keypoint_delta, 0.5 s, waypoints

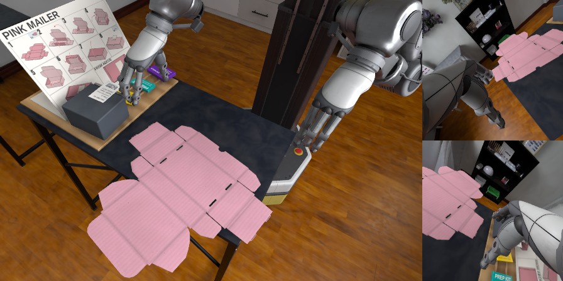R -130 453 539, 0 100 0, -63 0 -77, 104, tips 9 -10 133, 25 112 135, 7 113 135, -11 113 131. L 255 407 383, 0 100 0, 63 0 77, 99, tips 9 10 133, 23 -112 135, 6 -98 134, -12 -105 132. Base. Camera 1308, 5 78 63, 100 -7 0

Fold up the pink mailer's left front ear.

L500500500484500480516500520i494500500m501551448r501562440
